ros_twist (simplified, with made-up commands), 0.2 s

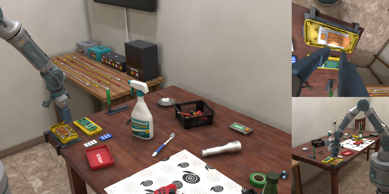R 506 -229 82, 23 0 -97, 73 66 18, 31. Base. Camera -770 -752 780, 90 9 -42, 8 -100 -5

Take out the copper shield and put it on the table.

twist: {linear: {x: -0.028, y: 0.057, z: -0.066}, angular: {x: 0.00, y: 0.00, z: 0.00}}
gripper: {position: 0.031}
cmd_vel: {linear: {x: 0.000, y: 0.000}, angular: {z: 0.00}}
